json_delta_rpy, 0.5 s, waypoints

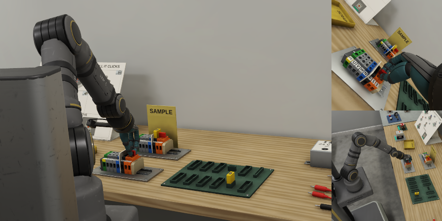R 570 40 70, 13 2 -99, 98 -17 12, 2, tips 12 32 104, 19 47 105, 6 47 105. Base. Camera -842 -444 555, 94 25 -24, 24 -97 -7

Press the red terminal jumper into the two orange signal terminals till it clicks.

{"arm": {"position": {"x": -0.9, "y": -0.4, "z": -1.6}, "rotation": {"roll": -0.1, "pitch": 0.4, "yaw": 0.1}, "grip": 0.00, "thumb": {"thumb_x": 1.4, "thumb_y": 5.5, "thumb_z": -2.5}, "index": {"index_x": 0.0, "index_y": -2.8, "index_z": -1.0}, "middle": {"middle_x": 0.0, "middle_y": -2.8, "middle_z": -1.0}}, "base": {"forward": 0.0, "left": 0.1, "turn_left": 0.0}}
